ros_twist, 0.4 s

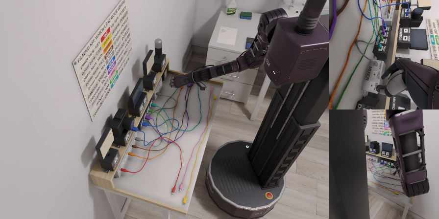R 451 -326 872, 37 -68 -64, 91 40 9, 9, tips 12 24 104, 13 54 106, 6 37 62, -8 34 55, -18 33 50. Base. Camera 717 762 2048, -12 -61 -78, -98 20 0

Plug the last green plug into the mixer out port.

twist: {linear: {x: -0.064, y: -0.076, z: -0.021}, angular: {x: 0.04, y: 0.12, z: -1.12}}
gripper: {position: 0.009}
thumb: {thumb_x: 0.000, thumb_y: 0.000, thumb_z: 0.000}
index: {index_x: 0.000, index_y: 0.000, index_z: 0.000}
middle: {middle_x: 0.000, middle_y: 0.000, middle_z: 0.000}
ring: {ring_x: 0.000, ring_y: 0.000, ring_z: 0.000}
little: {little_x: 0.000, little_y: 0.000, little_z: 0.000}
cmd_vel: {linear: {x: 0.000, y: 0.000}, angular: {z: 0.000}}
